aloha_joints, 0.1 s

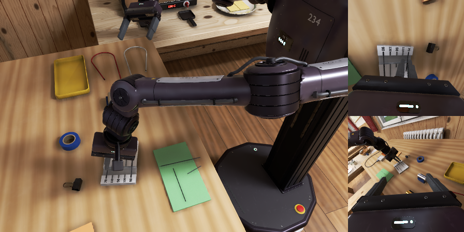R joints -11 61 36 112 -69 20 -106, 494 -327 232, 59 68 -43, 63 -73 -27, 110. L joints 94 -3 -119 42 -57 16 -145, 687 5 45, 27 -10 -96, 91 -31 29, 7. Torso joints 671. Camera 669 459 709, -25 -63 -74, -93 38 -1
[1.645, -0.056, -2.083, 0.739, -0.987, 0.272, -2.530, 0.07, -0.195, 1.060, 0.623, 1.950, -1.201, 0.344, -1.848, 1.00, 0.671]

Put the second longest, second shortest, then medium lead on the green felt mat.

[1.618, -0.104, -2.114, 0.649, -0.972, 0.311, -2.564, 0.08, -0.196, 1.058, 0.622, 1.952, -1.201, 0.342, -1.848, 1.00, 0.671]
